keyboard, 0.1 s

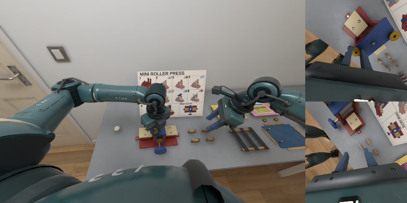R 238 385 270, -33 94 12, 32 -1 95, 46. L 12 440 269, 0 100 1, 81 -1 58, 25. Base. Camera 598, 0 70 72, 100 0 0

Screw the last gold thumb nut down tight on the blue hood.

L> d1 w1 x24
